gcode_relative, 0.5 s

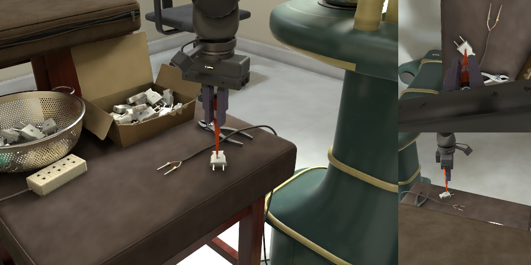R 77 405 111, 1 1 -100, 94 33 1, 14. Camera -411 885 464, 65 -58 -49, -68 -74 -2

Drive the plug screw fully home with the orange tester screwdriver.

G91 G1 X0.8 Y-3.0 Z0.0 A0.0 B0.0 C0.0 S4.7
